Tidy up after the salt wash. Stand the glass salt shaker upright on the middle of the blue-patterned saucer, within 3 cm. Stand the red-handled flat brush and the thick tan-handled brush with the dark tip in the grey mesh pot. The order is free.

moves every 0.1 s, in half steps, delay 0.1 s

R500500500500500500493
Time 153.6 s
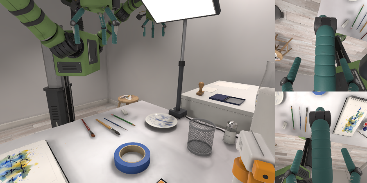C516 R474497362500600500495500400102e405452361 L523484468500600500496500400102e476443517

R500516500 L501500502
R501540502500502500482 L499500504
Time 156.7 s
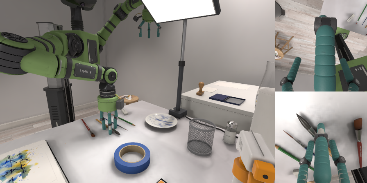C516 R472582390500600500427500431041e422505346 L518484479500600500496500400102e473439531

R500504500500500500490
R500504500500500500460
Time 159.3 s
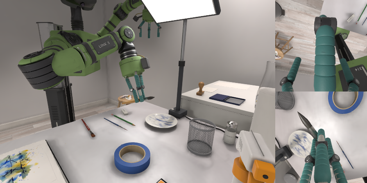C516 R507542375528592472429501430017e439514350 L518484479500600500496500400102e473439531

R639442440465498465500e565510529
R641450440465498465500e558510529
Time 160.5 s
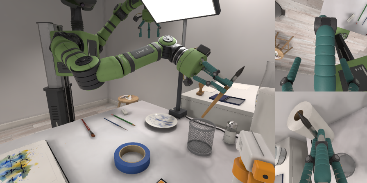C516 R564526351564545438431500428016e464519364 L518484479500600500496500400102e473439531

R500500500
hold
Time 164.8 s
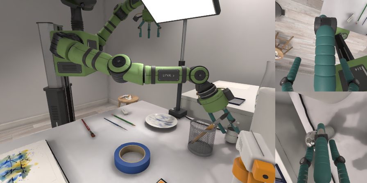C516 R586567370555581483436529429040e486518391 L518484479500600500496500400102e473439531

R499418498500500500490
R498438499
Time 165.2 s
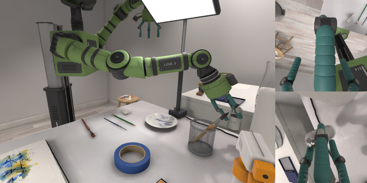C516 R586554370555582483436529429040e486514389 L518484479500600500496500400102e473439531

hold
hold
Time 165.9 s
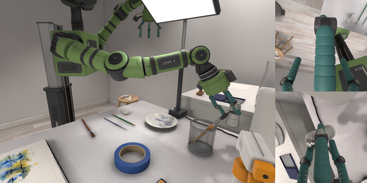C516 R583554372556581485439529426040e480520383 L518484479500600500496500400102e473439531

R391518563499464504500e415558423
R377520572499458504500e404548422
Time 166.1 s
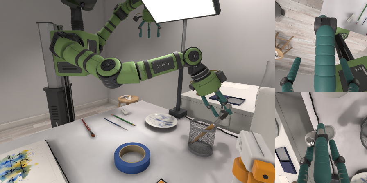C516 R575555377556582490445528421040e473526376 L518484479500600500496500400102e473439531

R367520579501454502500
R364518582501454502500
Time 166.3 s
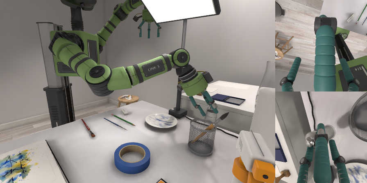C516 R567557382557582495453527416040e468528372 L518484479500600500496500400102e473439531

R365516580502454499500
R369514578500456500500
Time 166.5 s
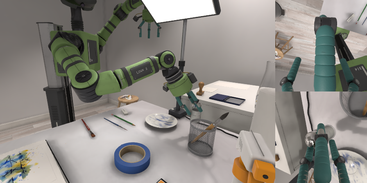C516 R555558389557582502465527410040e459530366 L518484479500600500496500400102e473439531

R385512569501460498500
R405508559501466498500
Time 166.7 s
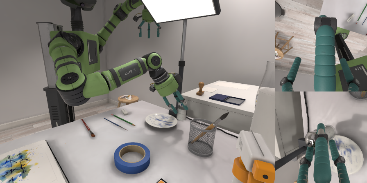C516 R543560396556582510477527407040e450531361 L518484479500600500496500400102e473439531

R430506544501474498500
R447504532501482498500
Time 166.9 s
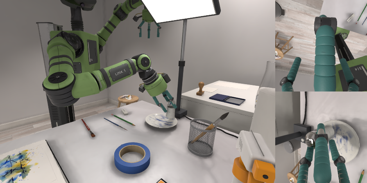C516 R533561402556581517490527404040e442529356 L518484479500600500496500400102e473439531

R468502520499488498500
R484500511
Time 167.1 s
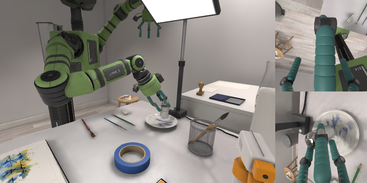C516 R528561405555581520495528404040e439528355 L518484479500600500496500400102e473439531

R495500504500498500500
hold
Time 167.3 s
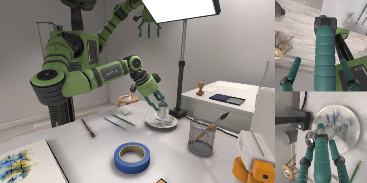C516 R527561406555581521497527404040e439528355 L518484479500600500496500400102e473439531

R500500500
hold
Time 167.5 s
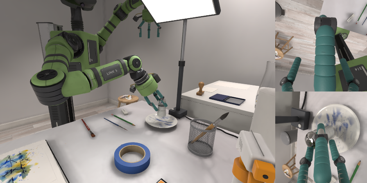C516 R527561406555581521496527404040e439528355 L518484479500600500496500400102e473439531

R502508499
R500520500
R500532500
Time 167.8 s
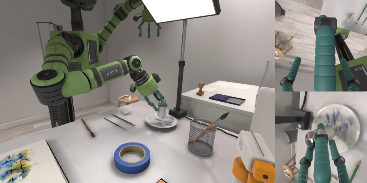C516 R527561406555581521496527404040e439528355 L518484479500600500496500400102e473439531

R499536498
R499532498498500501500
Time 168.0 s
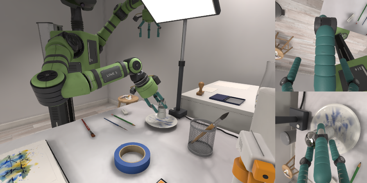C516 R527565406555581521496527404040e438529355 L518484479500600500496500400102e473439531

R500524500
R500514500
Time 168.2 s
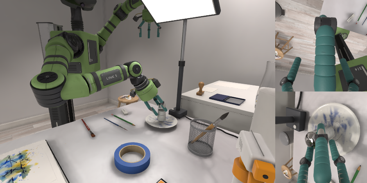C516 R527568405555581521496527404040e438530356 L518484479500600500496500400102e473439531

R498510501500500500540
R498504501500500500540
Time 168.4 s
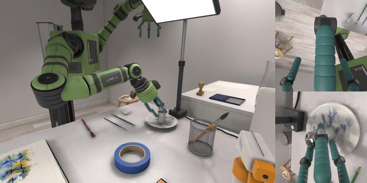C516 R527569406555581520496527404040e438531356 L518484479500600500496500400102e473439531

R500502500500500500540
R500500500
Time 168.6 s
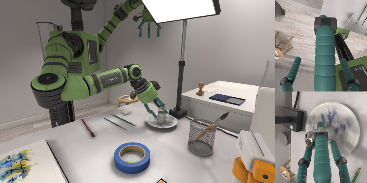C516 R527569406555581520496527404068e438531356 L518484479500600500496500400102e473439531

hold
hold
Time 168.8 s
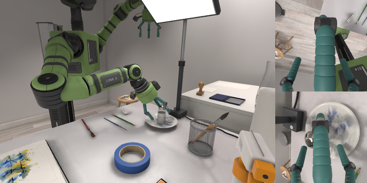C516 R527569406555581520496527404081e438531356 L518484479500600500496500400102e473439531

R500498500 L500498500
R500490500e499486498 L500490500e500490500
R500474500e499472498 L500476500e500474500
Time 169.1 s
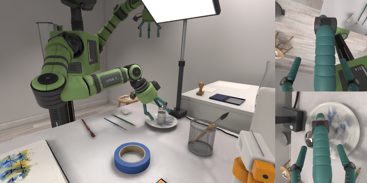C516 R527569406555581520496527404081e438531356 L518484479500600500496500400102e473439531

R500458500e499456498 L500458500e500458500
R500444500e502448499 L500444500e499450498
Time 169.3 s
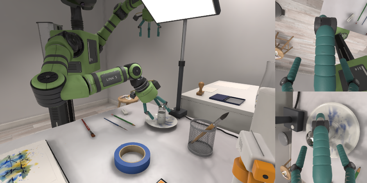C516 R527567406555581521496527404081e438527356 L518482479500600500496500400102e473436531

R500440500e501444498 L498438501e499448498
R500440500e501446498 L500440500e499448498
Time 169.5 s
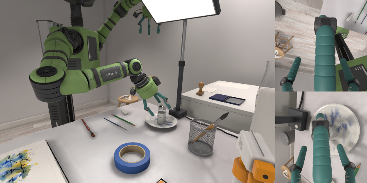C516 R527562406555581520496527404081e438522355 L518476479500600500496500400102e473431531

R500446500e500448500 L500446500e499448498
R500448500e498450501 L502450499e500448500
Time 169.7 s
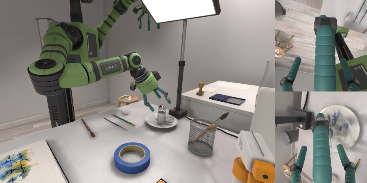C516 R527556406555581520496527404081e438517355 L518471479500600500496500400102e472426530

R500450500e498448501 L500450500e500448500
R500450500e500448500 L500450500e501448502
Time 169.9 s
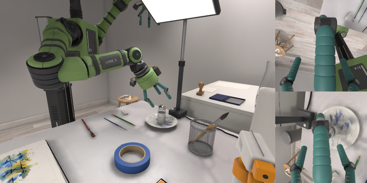C516 R527552406555581520496527404081e438513355 L518466479500600500496500400102e472422530

R500450500e500448500 L500450500e501448502
R500448500e500448500 L500448500e500448500
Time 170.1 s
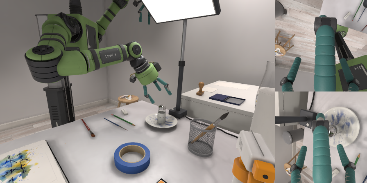C516 R527547406555581520496527404081e438508355 L518462479500600500496500400102e472417531

R500454500e498450501 L500454500e501450502
R500466500e496458501 L500466500e501456504
